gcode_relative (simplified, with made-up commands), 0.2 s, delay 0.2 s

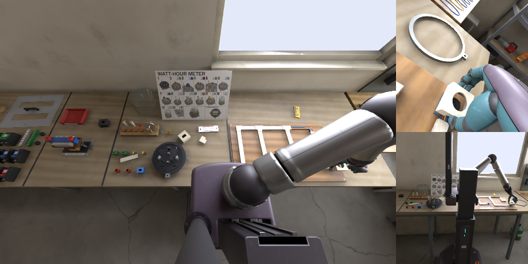R 192 -595 912, 0 0 -100, 0 -100 0, 51, tips 15 14 124, 23 80 125, 6 80 125, -10 42 56, -22 41 51. Base. Head 0 63. Camera 5 150 1659, 45 0 -89, 0 -100 0

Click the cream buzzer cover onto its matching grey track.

G91 G1 X-0.4 Y-0.1 Z-4.8 A0.0 B0.0 C0.0 S36.0
